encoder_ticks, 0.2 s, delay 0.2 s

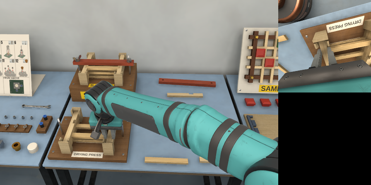R joints -39 -11 120 -8 64 50, 459 290 73, 17 -2 -99, 14 99 1, 19. Camera -200 213 802, 78 -5 -63, -8 -100 -2
1602,1923,3416,1960,2775,2617,19

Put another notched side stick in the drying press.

1602,1923,3419,1960,2772,2618,31
